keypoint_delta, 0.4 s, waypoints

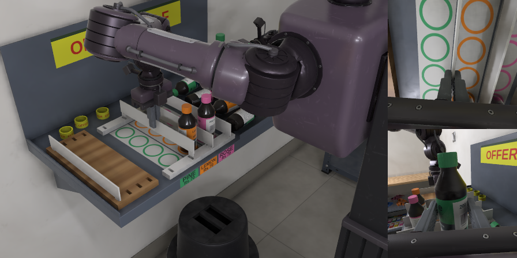R 75 573 1238, -86 1 -51, -51 0 86, 48. L -126 681 1053, 0 100 -1, 70 0 71, 3. Base. Camera 743, -1 56 83, 100 2 0

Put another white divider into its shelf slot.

R500500500496499506503499494 L500505499497499497503499503 B500500500
